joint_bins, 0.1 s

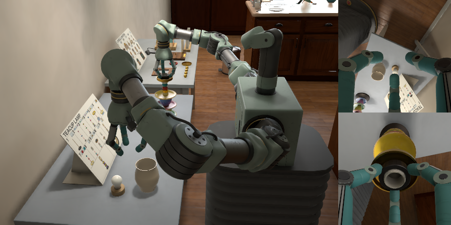R joints 130 70 -119 71 -126 128 -93, 440 -584 1085, 0 0 -100, -68 -73 0, 45, tips 0 -30 146, 26 16 146, -27 16 146. L joints 124 48 -90 97 -120 144 53, 438 273 1199, 0 0 -100, 57 82 0, 41, tips 0 28 146, 25 -15 146, -25 -15 146. Torso joints 351. Base. Camera 228 1015 1704, 11 -88 -47, -99 -11 -3

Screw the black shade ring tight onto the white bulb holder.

124 129 134 128 124 131 170 54 128 128 128 128 128 128 128 128 128 128 128 128 128 128 128 128 74 128 128 128 128 128 128 128 128 128 128 128 128 128
